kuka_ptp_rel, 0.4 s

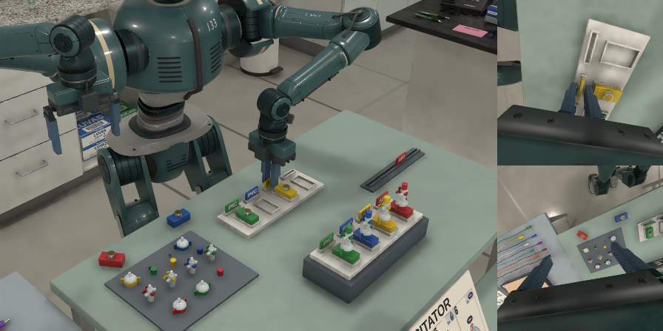R joints -5 109 31 118 -61 102 -143, 320 -358 289, 0 0 -100, 0 100 0, 110. L joints 100 28 -115 120 -92 68 12, 348 78 36, 0 -1 -100, 98 20 0, 16. Torso joints 421. Base. Camera 1382 -754 946, -67 50 -55, 59 81 1

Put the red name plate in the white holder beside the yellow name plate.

R: PTP_REL {A1 -0.06, A2 0.06, A3 0.01, A4 0.08, A5 0.01, A6 -0.10, A7 0.08}
L: PTP_REL {A1 4.22, A2 4.40, A3 0.93, A4 1.74, A5 4.33, A6 1.86, A7 -4.05}
L: GRIP(19.0)
